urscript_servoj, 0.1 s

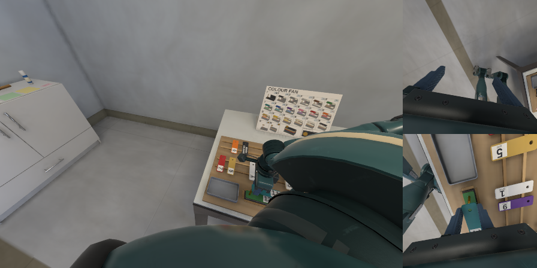R joints 69 105 -111 140 -121 61 5, 190 -375 101, -1 0 -100, 61 -80 0, 34. L joints 140 64 -123 105 113 -98 36, 405 339 400, 0 0 -100, 0 -100 0, 110. Torso joints 341. Base. Head -35 41. Camera 98 -48 612, 62 -43 -66, -57 -82 0
servoj([1.2021, 1.8252, -1.9358, 2.4381, -2.1032, 1.0599, 0.0885]) # right
rq_move(177) # right
servoj([2.4449, 1.1158, -2.1478, 1.8310, 1.9690, -1.7045, 0.6339]) # left
rq_move(0) # left
set_torso([0.341])
set_base([0.000, 0.000, 0.0000])
set_head([-0.6022, 0.7202])

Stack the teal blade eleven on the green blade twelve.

servoj([1.2032, 1.7833, -1.9407, 2.4239, -2.1127, 1.0617, 0.1268]) # right
rq_move(186) # right
set_base([0.000, 0.000, -0.0003])
